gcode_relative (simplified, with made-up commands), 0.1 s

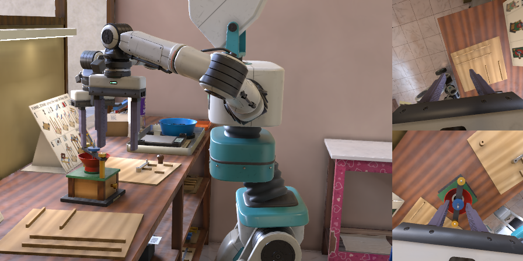R 508 -37 185, 0 0 -100, -86 -51 0, 52. L 370 370 274, 0 0 -100, 97 -24 0, 75. Base. Camera 170 1712 573, 1 -98 -19, -100 -1 3

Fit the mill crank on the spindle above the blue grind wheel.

T1 G91 G1 X-0.8 Y0.1 Z13.8 A0.0 B-0.1 C-0.5 S38.2
